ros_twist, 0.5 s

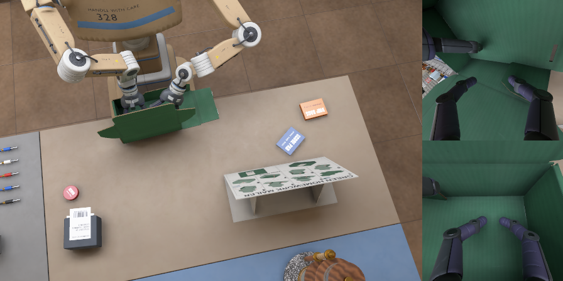R 395 -44 18, 60 0 -80, 1 -100 0, 22, tips 0 -18 145, 0 20 146. L 420 48 79, 45 -57 -68, 25 82 -52, 59, tips 0 38 146, 0 -38 146. Base. Camera 1040 119 1545, -32 7 -94, 20 98 1

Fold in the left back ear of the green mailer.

right_twist: {linear: {x: 0.000, y: 0.000, z: 0.000}, angular: {x: 0.00, y: 0.00, z: 0.00}}
right_gripper: {position: 0.023}
right_thumb: {thumb_x: 0.000, thumb_y: -0.002, thumb_z: 0.002}
right_index: {index_x: 0.000, index_y: 0.000, index_z: 0.000}
left_twist: {linear: {x: -0.077, y: 0.113, z: -0.002}, angular: {x: 0.14, y: -0.17, z: -0.51}}
left_gripper: {position: 0.059}
left_thumb: {thumb_x: 0.000, thumb_y: 0.000, thumb_z: 0.000}
left_index: {index_x: 0.000, index_y: 0.000, index_z: 0.000}
cmd_vel: {linear: {x: 0.000, y: 0.000}, angular: {z: 0.000}}
